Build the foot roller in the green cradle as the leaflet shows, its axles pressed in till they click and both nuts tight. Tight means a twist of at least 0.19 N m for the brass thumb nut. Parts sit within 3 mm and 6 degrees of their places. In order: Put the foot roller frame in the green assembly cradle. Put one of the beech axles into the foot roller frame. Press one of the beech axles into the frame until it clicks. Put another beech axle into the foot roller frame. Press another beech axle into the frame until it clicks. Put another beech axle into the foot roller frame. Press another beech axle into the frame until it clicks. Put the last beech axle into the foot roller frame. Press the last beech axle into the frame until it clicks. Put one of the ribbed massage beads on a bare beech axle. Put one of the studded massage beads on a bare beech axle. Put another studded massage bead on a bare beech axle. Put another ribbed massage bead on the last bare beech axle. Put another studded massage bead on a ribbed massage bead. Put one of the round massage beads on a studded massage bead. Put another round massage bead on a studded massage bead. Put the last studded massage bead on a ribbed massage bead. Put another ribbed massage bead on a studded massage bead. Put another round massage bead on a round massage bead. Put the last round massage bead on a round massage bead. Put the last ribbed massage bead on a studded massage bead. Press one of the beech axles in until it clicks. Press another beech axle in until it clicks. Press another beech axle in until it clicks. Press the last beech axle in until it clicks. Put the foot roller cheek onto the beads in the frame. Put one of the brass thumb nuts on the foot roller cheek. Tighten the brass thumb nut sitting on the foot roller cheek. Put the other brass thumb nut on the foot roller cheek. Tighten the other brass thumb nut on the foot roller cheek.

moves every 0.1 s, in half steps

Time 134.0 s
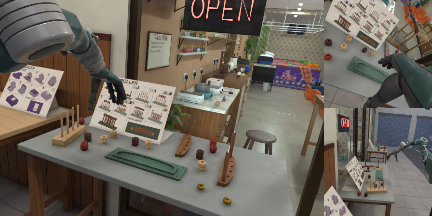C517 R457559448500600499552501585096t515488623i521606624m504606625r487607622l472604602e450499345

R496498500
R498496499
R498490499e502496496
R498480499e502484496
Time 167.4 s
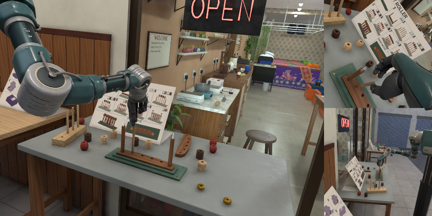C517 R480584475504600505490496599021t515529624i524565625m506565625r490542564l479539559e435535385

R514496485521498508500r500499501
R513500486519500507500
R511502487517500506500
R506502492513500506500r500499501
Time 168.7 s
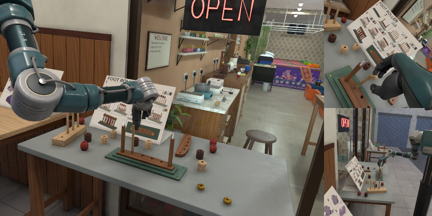C517 R483586473497598520490480597021t515529624i524565625m506565625r490540566l479539559e430538385

R495512502
R497514501
R497508501
hold
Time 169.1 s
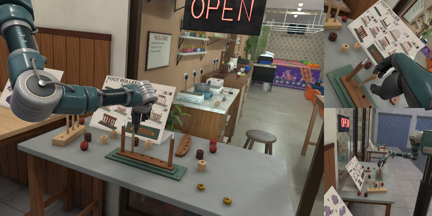C517 R482589473497598520490480597021t515529624i524565625m506565625r490540566l479539559e430539386

hold
hold
R497480501
R497462501
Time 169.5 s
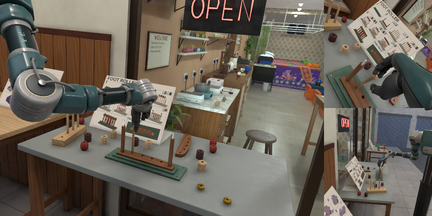C517 R482588473497598520490480597021t515529624i524565625m506565625r490540566l479539559e430539386

R497468501
hold
R496498503
hold
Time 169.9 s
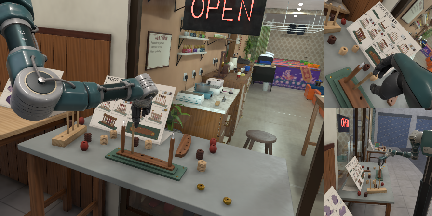C517 R482584473498598519490480598021t515529624i524565625m506565625r490540566l479539559e431537385

hold
hold
hold
hold
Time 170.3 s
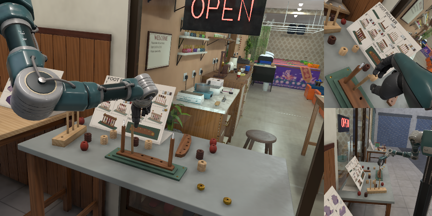C517 R482584473498598520490480597021t515529624i524565625m506565625r490540566l479539559e431537385

R492502494
R486506487
R488510488
R493510497
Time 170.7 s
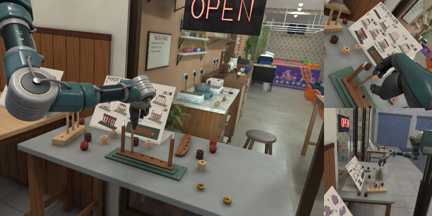C517 R481585471498598520490480597021t515529624i524565625m506565625r490540566l479539559e429538383

R500508504
R505504509
R505504509i500500501
R503506508
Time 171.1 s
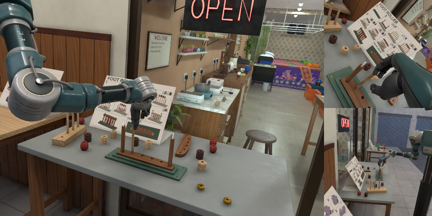C517 R482586472497598520490480597021t515529624i524565625m506565625r490540566l479539559e429538385

R502510505
R500516504
R499520502i499499500
R500526500
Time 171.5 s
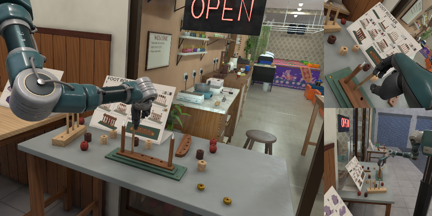C517 R482586473497598521490478597021t515529624i524565625m506565625r490540566l479539559e430539386

R500524500496500498500
R498524499
hold
hold
R496498498t500494500i500507501m500506500
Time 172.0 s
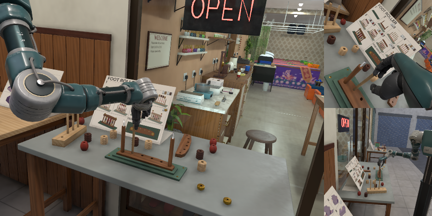C517 R482586473497598522489478597021t515529624i523564625m506565625r490540566l479539559e430539386

R493470501494498499500t500491500i500513500m500509500
R476434513496492498500i500513500
R450414521496484498500t500495500i500505500
R417438534493472497500i500499500
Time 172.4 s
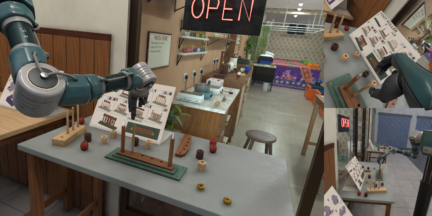C517 R477573476497598518482481597040t515520624i523576626m506574625r490540566l479539559e433535383

R394474549492462498500
R383502559492458498500
R380512560492456498500
R379516558493456497500
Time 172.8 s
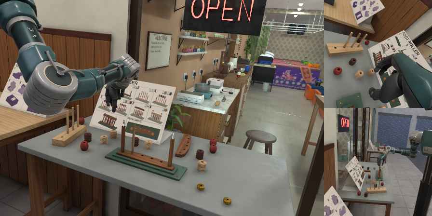C517 R453574487494599511453487588040t515520624i523574625m506574625r490540566l479539559e438534387

R379516558494456495500
R379516558494456495500
R379516558494456495500
R379516558494456495500
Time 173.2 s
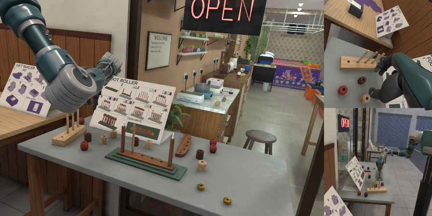C517 R429577499496600505428494569040t515520624i523574625m506574625r490540566l479539559e445536400

R380516556494458495500e527520602
R383514555496458494500e519520609
R392514550496462494500e513516608
R417518538498472495500e504512584
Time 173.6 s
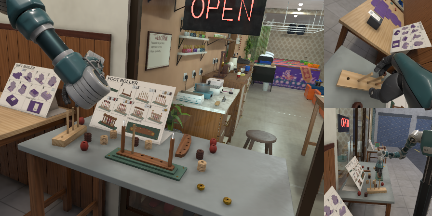C517 R406580510500600500411500546040t515520624i523574625m506574625r490540566l479539559e450540421

R449520522499482497500
R476514508
hold
hold
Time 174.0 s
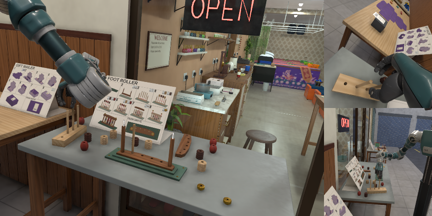C517 R402583512500600500409500541040t515520624i523574625m506574625r490540566l479539559e450541429

hold
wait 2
R499500497500498500500
hold
R499500497500500500500
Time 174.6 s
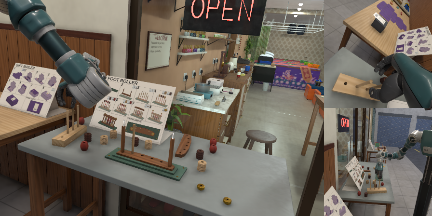C517 R402583512500600500408500540040t515520624i523574625m506574625r490540566l479539559e450541428

hold
hold
R498522499t500506500i500495500m500496500
R498544499
R498550499i500495500m500496500
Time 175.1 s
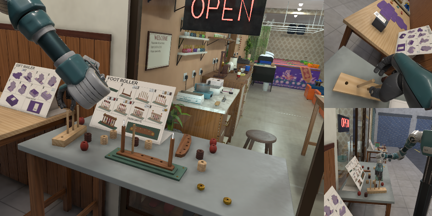C517 R402587512500600500409500540032t515524625i523571625m506571625r490540566l479539559e449542428

R498540499t500505500i500495500m500496500
R500524500t500504500i500495500m500496500
Rt500504500i500495500m500496500
R498500499t500504500i500495500m500496500
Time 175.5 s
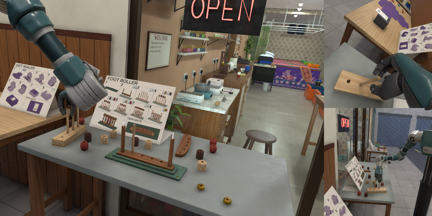C517 R402593512500600500409500540023t515528625i523565625m506567625r490540566l479539559e447543427

Rt500504500i500495500m500496500
Rt500504500i500495500m500496500
Rt500505500i500495500m500496500
Rt500505500i500495500m500496500
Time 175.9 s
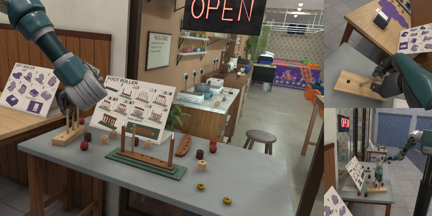C517 R402593512500600500409500540013t515533625i523560626m506562625r490540566l479539559e447543427

Rt500505500i500495500m500496500
Rt500505500i500494500m500496500
R498494499t500500499i500499499m500496500
R498470499i500500499m500495500
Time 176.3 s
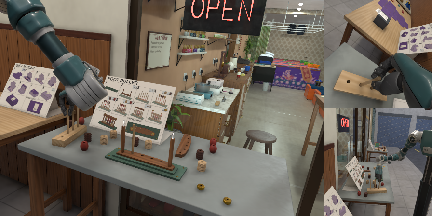C517 R402593512500600500409500540004t515537625i524555626m506557625r490540566l479539559e447543427

R499442497m500495500
R504412495500502500500m500495500
R519400493500506500500t500503500i500499500m500500499e523478502
R561428489500518500500t500506499i499497500m500500499r500500498l500501498e516482472
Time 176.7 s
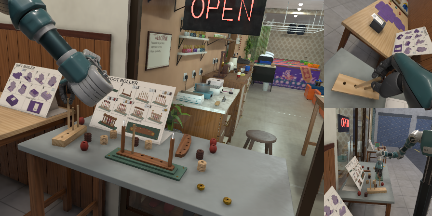C517 R404577512500600500409500542004t515535624i524556625m506553626r490540566l479539559e451539428

R604470486500532500500t500507498i499497499r500500497l501500497
R631500481500540500500m500498499l501500497
R636510479500542500500t500505499i500496499m500497499r500500497l501500497
R638514480500542500500r500500497
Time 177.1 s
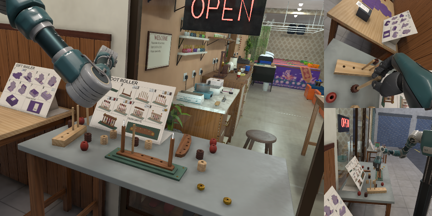C517 R428574508500600501423499564002t515538624i524555625m506554625r490540563l479539556e451537415

R637516481501542498500l500501498
R637516481501542498500i499497499r500501498
R637514477501544498500
R634514466499544497500
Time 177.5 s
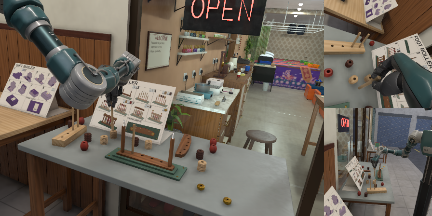C517 R457577504500600501446499584001t515537624i524554626m506553625r490540560l479540554e450536408

R627514452499544497500
R615514431501542498500t501505498r500501499l500501499
R600516411501540498500
R581514395501536498500
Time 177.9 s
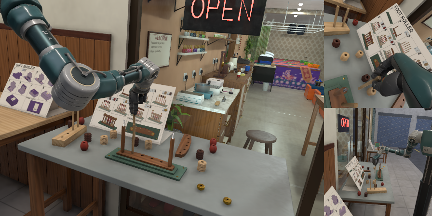C517 R481580491500600501473499596001t515538624i524554626m506553625r490541559l478541553e446535400

R563514391499532497500
R538526421499522497500
R518538462498512499500
R504530491
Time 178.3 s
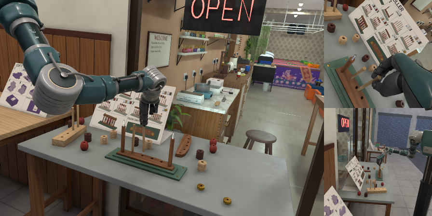C517 R490584474501600501489499599001t515538624i524554626m506553625r490541559l478541553e440535391

hold
hold
hold
hold
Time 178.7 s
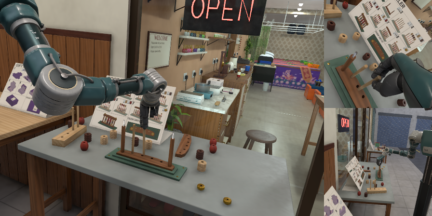C517 R491587474501600500489500599001t515538624i524554626m506553625r490541559l478541553e440536391

R496500503
R497500505
R497500505
hold
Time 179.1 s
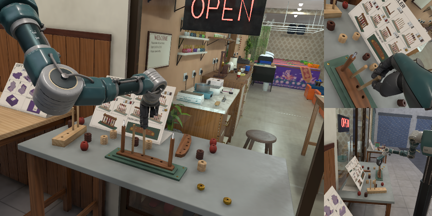C517 R491587474501600500489500599001t515538624i524554626m506553625r490541559l478541553e440536392

hold
hold
R497500501504500502500
R498500499507500503500
R497500496509500504500
